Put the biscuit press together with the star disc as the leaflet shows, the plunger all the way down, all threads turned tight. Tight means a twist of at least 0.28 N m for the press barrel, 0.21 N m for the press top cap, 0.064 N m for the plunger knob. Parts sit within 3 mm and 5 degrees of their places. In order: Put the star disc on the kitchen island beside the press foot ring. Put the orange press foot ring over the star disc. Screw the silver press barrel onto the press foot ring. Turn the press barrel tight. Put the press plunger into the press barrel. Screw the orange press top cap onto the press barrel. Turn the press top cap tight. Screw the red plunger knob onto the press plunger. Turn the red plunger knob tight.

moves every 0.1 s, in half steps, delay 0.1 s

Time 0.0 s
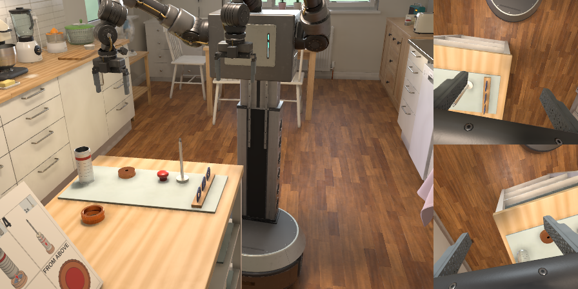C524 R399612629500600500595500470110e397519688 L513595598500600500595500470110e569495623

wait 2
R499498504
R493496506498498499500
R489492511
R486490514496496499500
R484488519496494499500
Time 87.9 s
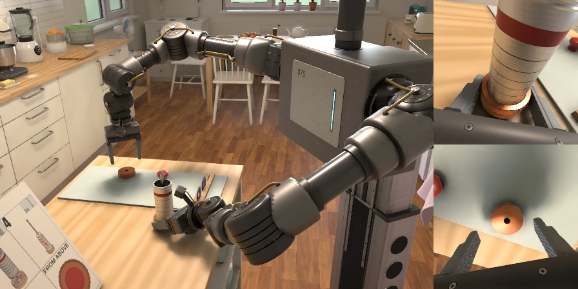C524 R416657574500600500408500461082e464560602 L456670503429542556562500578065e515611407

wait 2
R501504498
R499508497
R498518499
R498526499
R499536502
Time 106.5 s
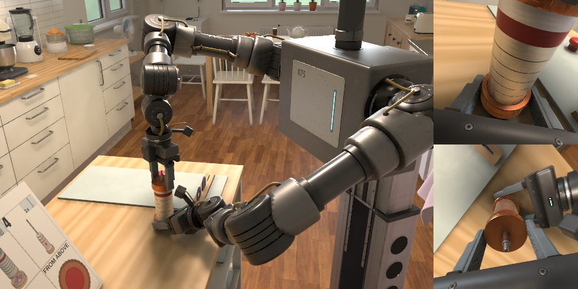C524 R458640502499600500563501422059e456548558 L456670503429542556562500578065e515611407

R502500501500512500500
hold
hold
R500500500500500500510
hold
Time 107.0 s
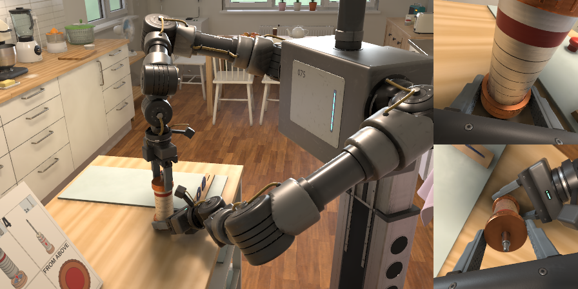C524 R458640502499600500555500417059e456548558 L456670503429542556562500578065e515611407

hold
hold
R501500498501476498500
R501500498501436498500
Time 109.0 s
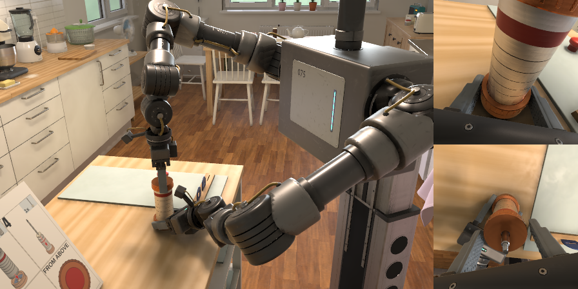C524 R458640502500600500475500597069e459538554 L456670503429542556562500578065e515611407

R500500500500384500500e499502502
R500500500500384500500
R500500500500392500500
R500500500500408500500
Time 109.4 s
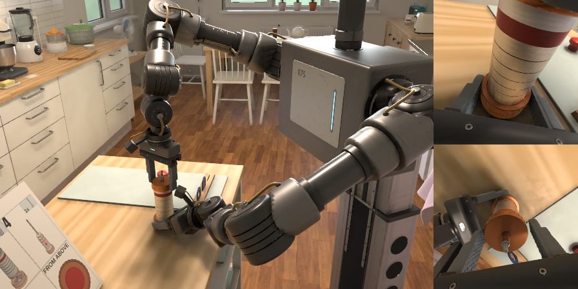C524 R458640502500600500415500553069e459538553 L456670503429542556562500578065e515611407

R502498501500434500500
R502498501500464500500
hold
R500500500
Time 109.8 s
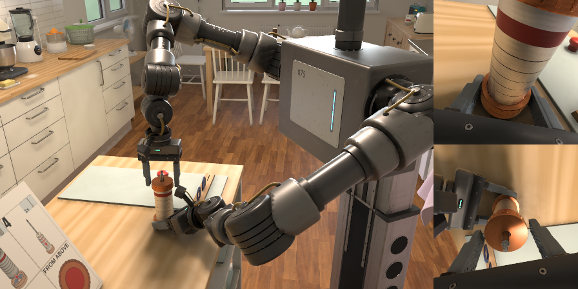C524 R458640502500600500400500509069e460536553 L456670503429542556562500578065e515611407

R500500500500502500495
hold
R500500500500500500500
R500500500500500500495
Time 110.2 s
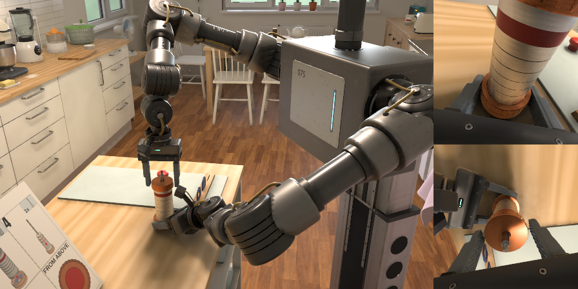C524 R458640502500600500400500509064e460536553 L456670503429542556562500578065e515611407

hold
R502500501500500500495
hold
R500500500500500500495
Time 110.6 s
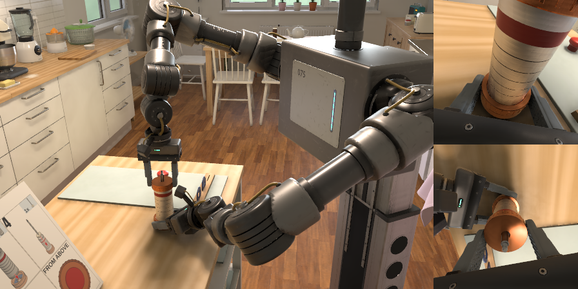C524 R458640502500600500400500508059e460536553 L456670503429542556562500578065e515611407

R500500500500522500500
R500500500500562500500e497504501
R500500500500596500500
R500500500500614500500
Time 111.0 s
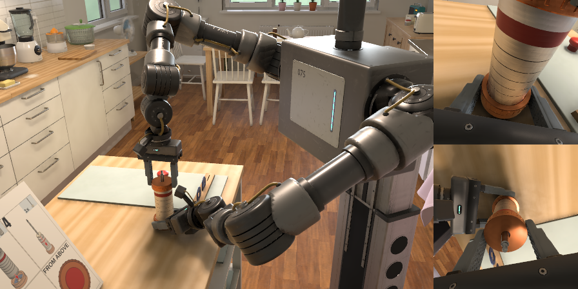C524 R458640502500600500405500531059e459537553 L456670503429542556562500578065e515611407

R502500501500616500500
R502500501500616500500e495514507
R502500501500616500500
R500500500500614500500
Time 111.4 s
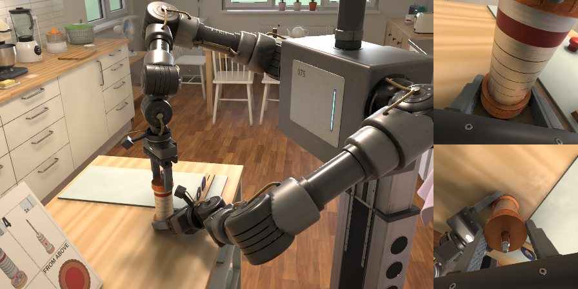C524 R458641502500600500452500588059e458540555 L456670503429542556562500578065e515611407

R500500500500614500500
R500500500500616500500e497512503
R500500500500618500500
R502500501500616500500
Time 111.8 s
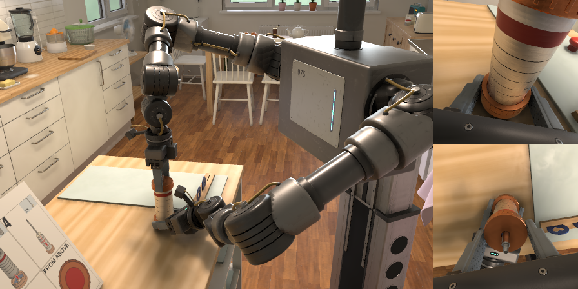C524 R458641502500600500525500597059e457543556 L456670503429542556562500578065e515611407

R502500501500614500500
R502500501500614500500e497512503
R500500500500616500500
R500500500500616500500
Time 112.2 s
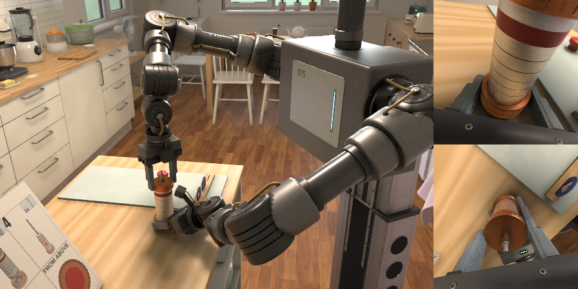C524 R458641502499600500584501554059e456546557 L456670503429542556562500578065e515611407

R502500501500616500500
R502500501500616500500e497512503
R502500501500604500500
R502500501501582498500e502492494
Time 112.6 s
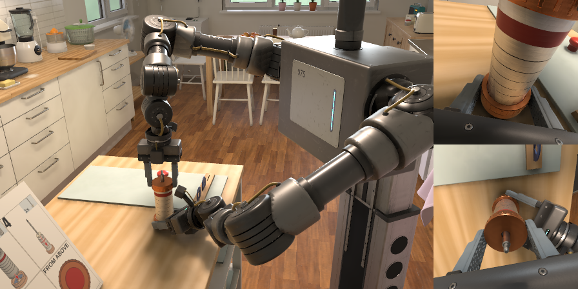C524 R458641502499600500598501482059e456548558 L456670503429542556562500578065e515611407

R500500500501552498500e504482495
R500500500500526500500
R502500501500508500500
hold
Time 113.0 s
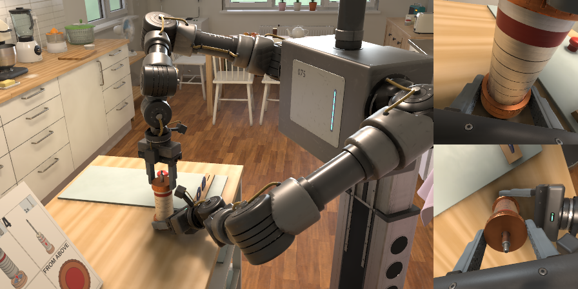C524 R458641502500600500588501453059e456547557 L456670503429542556562500578065e515611407

hold
R502500501500538500500
R502500501500574500500
R500500500500586500500e498506506
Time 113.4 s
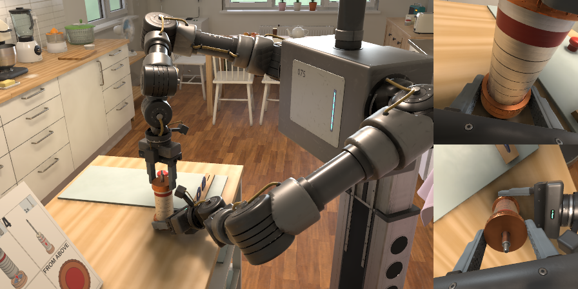C524 R458641502499600500581501441059e456547557 L456670503429542556562501578065e515611407

R500500500498566499500
R501500498500538500500
R501500498500518500500
hold
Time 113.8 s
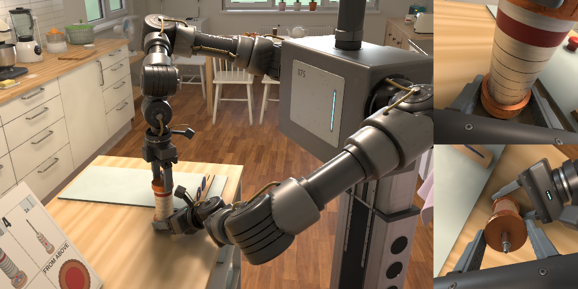C524 R458641502500600500554500416059e456548558 L456670503430542557563500578065e515611407

L500498500500496500500
R500500500500502500505 L500498500
hold
hold
R502500501500502500519 L500498500
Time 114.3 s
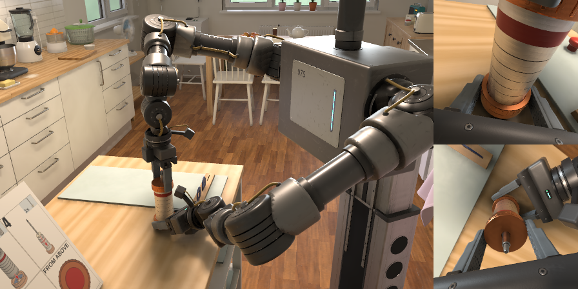C524 R458641502500600500553500415059e456548558 L456670503429542557563500578065e515611407

hold
hold
hold
R500494500
R500486500
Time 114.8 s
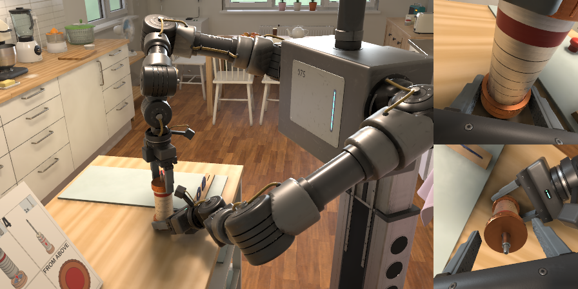C524 R458641502500600500553500415078e456548558 L455670503429542556562500579065e515611407

R500468500
R503450499
R500438504500498500500
R500432511500494500500e520438515
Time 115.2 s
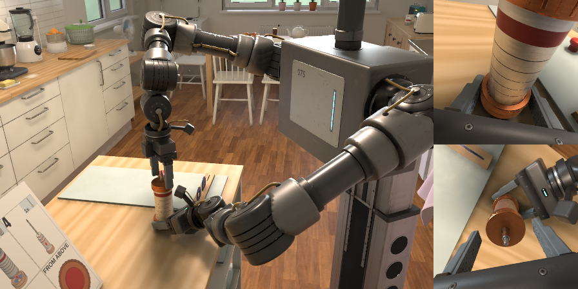C524 R458636502500600500553500415078e456545558 L455670503429542556562500579065e515611407

R495444528500486500500e523436529
R492466551500472500500e520454547
R490500578500458500495
R487530602500446500500
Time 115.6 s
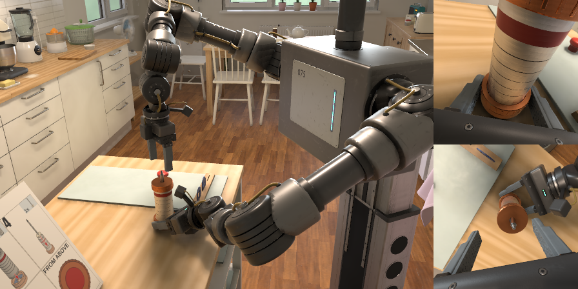C524 R457626506500600500560500420078e460535564 L456670503429542556562500579065e515611407

R484550621500438500500
R483558627500434500495
R483560627502432501500e517538608
R484560625502432501496e524538602
